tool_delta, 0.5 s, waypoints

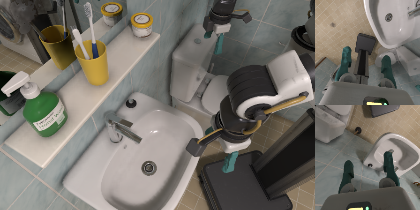R 201 488 615, 0 100 0, 28 0 -96, 72. L 146 446 206, 0 100 0, -28 0 96, 72. Camera 1665, 2 81 58, 100 -3 0

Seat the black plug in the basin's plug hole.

R499500563500500500500 L500500564
